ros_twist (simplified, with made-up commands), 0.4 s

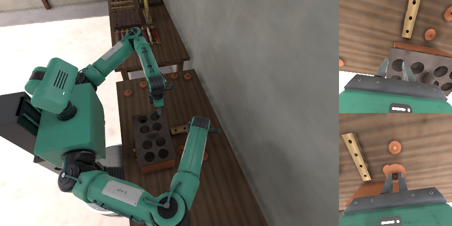R 596 -162 925, 1 1 -100, -1 -100 -1, 15. L 451 81 967, 0 -1 -100, 0 -100 1, 40. Base. Camera 373 -503 1788, 13 55 -83, 97 -24 0

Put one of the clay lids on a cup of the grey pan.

right_twist: {linear: {x: -0.217, y: -0.006, z: 0.108}, angular: {x: 0.00, y: 0.00, z: 0.00}}
right_gripper: {position: 0.007}
left_twist: {linear: {x: 0.103, y: 0.213, z: -0.060}, angular: {x: 0.00, y: 0.00, z: 0.00}}
left_gripper: {position: 0.040}
cmd_vel: {linear: {x: 0.000, y: 0.000}, angular: {z: 0.000}}
